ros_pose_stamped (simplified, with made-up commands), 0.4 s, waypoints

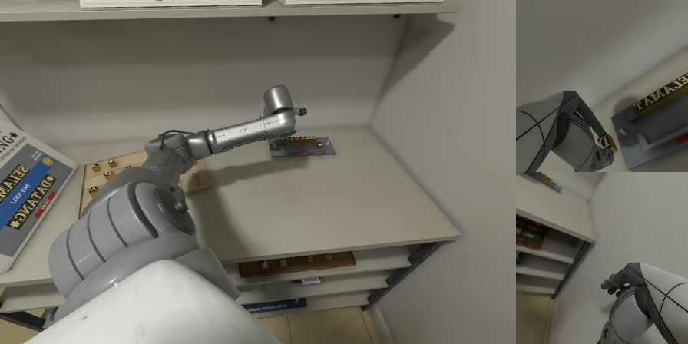R 468 -332 911, 0 0 -100, 91 42 0, 104, tips 9 -10 133, 25 112 135, 6 113 135, -11 113 131. L 610 582 878, -1 0 -100, -48 -88 0, 10, tips 16 -33 134, 16 -69 135, 7 -49 68, -11 -47 60. Base. Head 50 43. Camera 108 64 1374, 47 56 -68, 77 -64 0
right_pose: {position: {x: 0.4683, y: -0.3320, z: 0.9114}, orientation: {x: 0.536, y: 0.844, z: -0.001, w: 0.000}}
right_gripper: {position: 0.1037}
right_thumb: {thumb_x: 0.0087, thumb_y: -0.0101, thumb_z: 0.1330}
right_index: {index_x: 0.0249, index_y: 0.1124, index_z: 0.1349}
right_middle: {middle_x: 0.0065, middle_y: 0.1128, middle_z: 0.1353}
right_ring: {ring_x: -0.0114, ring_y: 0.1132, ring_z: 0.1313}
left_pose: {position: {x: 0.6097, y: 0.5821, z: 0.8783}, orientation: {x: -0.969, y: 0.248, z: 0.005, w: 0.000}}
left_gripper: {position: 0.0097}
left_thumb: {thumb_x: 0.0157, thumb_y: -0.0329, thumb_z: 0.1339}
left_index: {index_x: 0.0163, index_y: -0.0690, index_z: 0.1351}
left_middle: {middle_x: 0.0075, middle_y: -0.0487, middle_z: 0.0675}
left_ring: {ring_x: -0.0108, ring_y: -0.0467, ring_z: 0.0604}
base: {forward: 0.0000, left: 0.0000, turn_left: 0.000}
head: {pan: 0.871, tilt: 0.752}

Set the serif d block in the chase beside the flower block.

right_pose: {position: {x: 0.4682, y: -0.3322, z: 0.9113}, orientation: {x: 0.536, y: 0.844, z: 0.000, w: -0.001}}
right_thumb: {thumb_x: 0.0088, thumb_y: -0.0099, thumb_z: 0.1331}
right_index: {index_x: 0.0249, index_y: 0.1122, index_z: 0.1349}
right_middle: {middle_x: 0.0065, middle_y: 0.1127, middle_z: 0.1354}
right_ring: {ring_x: -0.0114, ring_y: 0.1130, ring_z: 0.1314}
left_pose: {position: {x: 0.7088, y: 0.5142, z: 0.8788}, orientation: {x: -0.959, y: 0.284, z: 0.001, w: -0.001}}
left_gripper: {position: 0.0000}
left_thumb: {thumb_x: 0.0164, thumb_y: -0.0482, thumb_z: 0.1292}
left_index: {index_x: 0.0187, index_y: -0.0529, index_z: 0.1302}
left_middle: {middle_x: 0.0074, middle_y: -0.0480, middle_z: 0.0678}
base: {forward: 0.0001, left: -0.0001, turn_left: 0.000}
